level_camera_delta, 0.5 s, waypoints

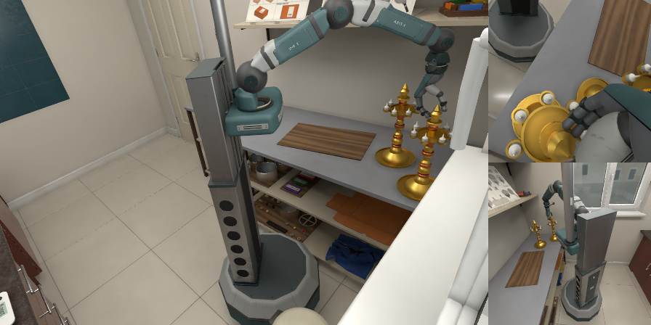R 613 512 981, 32 80 -52, -41 60 68, 45, tips 15 17 124, 21 77 125, 4 77 125. Base. Camera 865, -8 53 84, 99 15 0

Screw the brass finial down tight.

R499500498500425500487t500506500i500493500m500491500 B500500500
